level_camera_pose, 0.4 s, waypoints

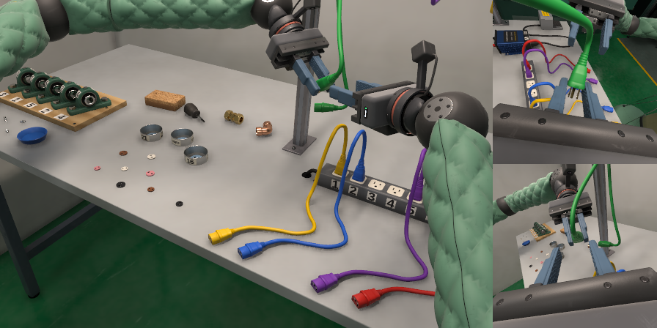R 179 309 694, -45 15 88, 89 2 46, 46. L 144 336 770, 44 51 -74, -86 -1 -51, 25. Camera 606, 0 56 83, 100 -1 0
R545577423455515588589502546046 L536584443544551426414499449025

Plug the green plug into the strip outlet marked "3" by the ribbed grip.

R544577425454514588588500547046 L535583442540550423412500453000
